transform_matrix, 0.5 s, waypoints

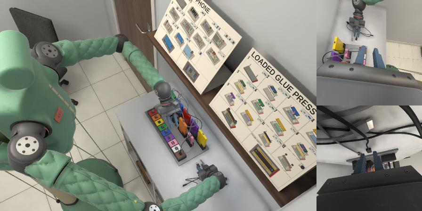R 841 -146 32, -25 66 -71, -94 -35 0, 23. L 692 2 318, 22 -67 -71, -95 -33 1, 23. Base. Camera 578 -699 1625, 2 54 -84, 100 -9 -3
right matrix: 0.247 -0.935 -0.253 0.841 -0.661 -0.354 0.662 -0.146 -0.708 0.004 -0.706 0.032; gripper: 0.023
left matrix: 0.239 -0.945 0.222 0.692 -0.672 -0.326 -0.665 0.002 0.701 0.010 -0.713 0.318; gripper: 0.023
base: 0.000 0.000 0.000

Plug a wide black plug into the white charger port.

right matrix: 0.251 -0.936 -0.248 0.835 -0.660 -0.353 0.664 -0.133 -0.708 -0.003 -0.706 0.012
left matrix: 0.239 -0.945 0.222 0.691 -0.672 -0.326 -0.665 0.002 0.701 0.010 -0.713 0.318
